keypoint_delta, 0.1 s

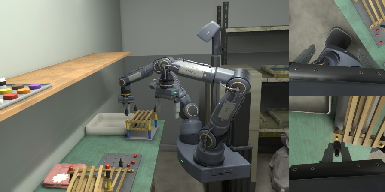R -150 580 1896, 0 100 0, 100 0 2, 19. L 89 383 1212, 0 100 0, -62 0 79, 110. Base. Camera 793, -1 24 97, 100 4 0

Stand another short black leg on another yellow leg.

R500521500519501501482501500 L500500500
